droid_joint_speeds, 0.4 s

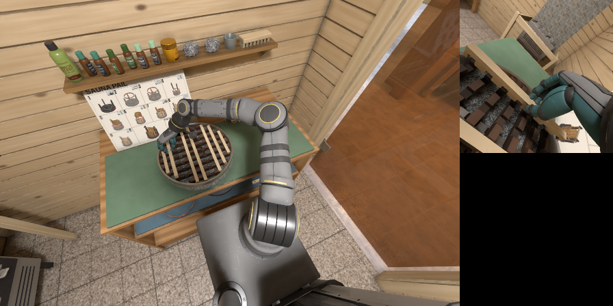R joints 33 71 71 87 -29 48 -64, 497 212 105, -2 10 -100, -1 100 10, 8, tips 12 30 104, 19 50 105, 5 50 105. Torso joints 521. Base. Head -22 56. Camera 6 132 721, 51 -21 -83, -37 -93 0

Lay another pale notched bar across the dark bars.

[-0.03, -0.08, -0.05, 0.04, -0.04, -0.02, 0.06, 1.00, 0.000, 0.000, 0.000, 0.000, 0.000, 0.000, 0.000, 0.000, 0.000, 0.000, 0.000, 0.000, 0.000, 0.00, 0.00]
